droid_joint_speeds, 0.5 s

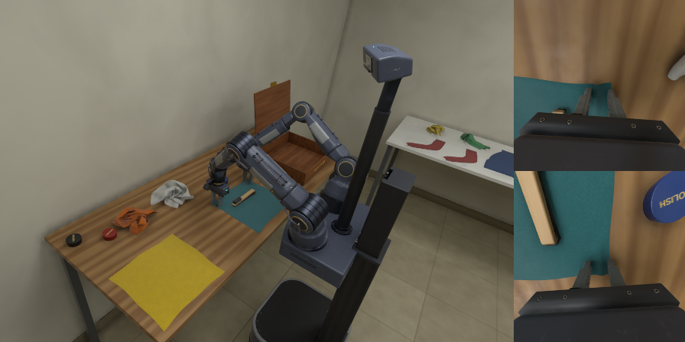R joints -1 61 6 80 -36 47 -59, 554 -138 13, 0 0 -100, 100 0 0, 30. L joints -5 62 2 79 -31 46 -61, 556 119 13, 0 0 -100, 100 -1 0, 29. Torso joints 593. Base. Camera -204 1045 1006, 43 -72 -55, -82 -57 11

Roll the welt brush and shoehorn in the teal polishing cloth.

[0.00, -0.02, -0.01, 0.04, -0.01, -0.02, 0.02, 0.84, 0.00, -0.02, 0.00, 0.04, 0.00, -0.03, 0.02, 0.83, 0.000, 0.000, 0.000, 0.000]
